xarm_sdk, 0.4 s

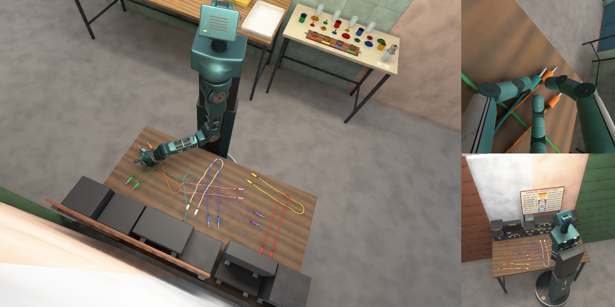R 188 -386 36, -43 -63 -65, -90 22 38, 23, tips 0 -20 153, 17 10 153, -17 10 153. Base. Camera 804 85 1374, -48 3 -88, -14 98 11
arm.set_servo_cartesian([187.5, -386.0, 35.7, 149.5, -41.3, -82.4])
arm.set_gripper_position(133)
arm.move_thumb(0.0, -20.0, 152.8)
arm.move_index(17.1, 9.9, 152.6)
arm.move_middle(-17.0, 9.8, 152.6)
base.move(0.0, 0.0, 0.0)

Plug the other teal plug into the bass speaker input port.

arm.set_servo_cartesian([183.7, -390.5, 18.2, 149.4, -41.5, -82.3])
arm.set_gripper_position(135)
arm.move_index(17.4, 9.9, 152.7)
arm.move_middle(-17.1, 10.3, 152.7)
base.move(0.1, 0.0, 0.0)
